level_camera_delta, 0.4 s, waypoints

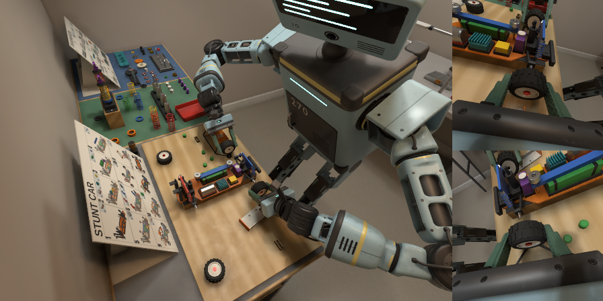R 33 675 647, 38 66 -64, -91 15 -39, 58. L 143 683 453, -41 50 76, 88 0 47, 58. Base. Camera 742, 3 73 68, 100 -4 0

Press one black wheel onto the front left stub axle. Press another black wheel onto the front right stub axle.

R509509501490490513490 L500500500500500500490 B500500500
